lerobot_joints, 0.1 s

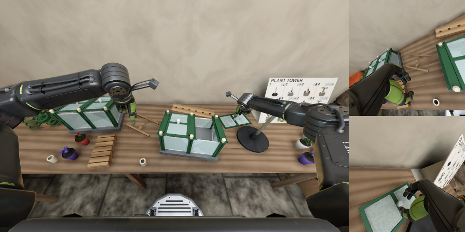R joints 82 42 -115 60 58 -52 89, 623 -425 62, 0 2 -100, 67 -74 -1, 29, tips 15 25 125, 24 69 125, 6 69 125, -10 40 66, -21 39 60. L joints 93 45 -85 120 73 -102 90, 422 176 266, -27 2 -96, -91 -34 24, 28, tips 15 -25 124, 24 -68 125, 6 -68 125, -10 -40 66, -21 -39 59. Torso joints 441. Base. Head 0 49. Camera 102 -1 648, 66 0 -75, 0 -100 0
{"right_j1.pos": 82.2, "right_j2.pos": 41.8, "right_j3.pos": -114.6, "right_j4.pos": 60.2, "right_j5.pos": 57.8, "right_j6.pos": -51.9, "right_j7.pos": 89.5, "right_grip.pos": 30, "right_thumb_x.pos": 15.2, "right_thumb_y.pos": 24.7, "right_thumb_z.pos": 124.7, "right_index_x.pos": 23.6, "right_index_y.pos": 68.7, "right_index_z.pos": 125.0, "right_middle_x.pos": 6.3, "right_middle_y.pos": 68.7, "right_middle_z.pos": 124.9, "right_ring_x.pos": -9.6, "right_ring_y.pos": 40.0, "right_ring_z.pos": 66.3, "right_little_x.pos": -21.3, "right_little_y.pos": 39.0, "right_little_z.pos": 59.8, "left_j1.pos": 92.9, "left_j2.pos": 44.9, "left_j3.pos": -84.8, "left_j4.pos": 120.1, "left_j5.pos": 72.5, "left_j6.pos": -102.1, "left_j7.pos": 89.9, "left_grip.pos": 29, "left_thumb_x.pos": 14.6, "left_thumb_y.pos": -25.5, "left_thumb_z.pos": 124.4, "left_index_x.pos": 23.7, "left_index_y.pos": -68.0, "left_index_z.pos": 125.1, "left_middle_x.pos": 6.0, "left_middle_y.pos": -68.1, "left_middle_z.pos": 125.0, "left_ring_x.pos": -9.8, "left_ring_y.pos": -39.7, "left_ring_z.pos": 65.5, "left_little_x.pos": -21.0, "left_little_y.pos": -38.8, "left_little_z.pos": 59.5, "t1.pos": 441.5, "forward.pos": 0.0, "left.pos": 0.0, "turn_left.pos": 0.0, "pan.pos": 0.0, "tilt.pos": 48.8}

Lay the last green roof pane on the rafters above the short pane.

{"right_j1.pos": 82.2, "right_j2.pos": 41.8, "right_j3.pos": -114.6, "right_j4.pos": 60.1, "right_j5.pos": 57.8, "right_j6.pos": -51.9, "right_j7.pos": 89.4, "right_grip.pos": 30, "right_thumb_x.pos": 15.4, "right_thumb_y.pos": 24.6, "right_thumb_z.pos": 124.8, "right_index_x.pos": 23.7, "right_index_y.pos": 68.9, "right_index_z.pos": 125.0, "right_middle_x.pos": 6.3, "right_middle_y.pos": 68.8, "right_middle_z.pos": 124.9, "right_ring_x.pos": -9.7, "right_ring_y.pos": 39.8, "right_ring_z.pos": 65.9, "right_little_x.pos": -21.6, "right_little_y.pos": 38.9, "right_little_z.pos": 59.2, "left_j1.pos": 93.5, "left_j2.pos": 53.9, "left_j3.pos": -83.1, "left_j4.pos": 123.8, "left_j5.pos": 73.9, "left_j6.pos": -101.9, "left_j7.pos": 84.5, "left_grip.pos": 29, "left_thumb_x.pos": 14.6, "left_thumb_y.pos": -25.6, "left_thumb_z.pos": 124.4, "left_index_x.pos": 23.7, "left_index_y.pos": -68.0, "left_index_z.pos": 125.1, "left_middle_x.pos": 6.1, "left_middle_y.pos": -68.6, "left_middle_z.pos": 125.0, "left_ring_x.pos": -10.0, "left_ring_y.pos": -39.6, "left_ring_z.pos": 65.5, "left_little_x.pos": -20.7, "left_little_y.pos": -38.8, "left_little_z.pos": 59.5, "t1.pos": 441.5, "forward.pos": 0.0, "left.pos": 0.1, "turn_left.pos": 0.0, "pan.pos": 0.0, "tilt.pos": 48.8}
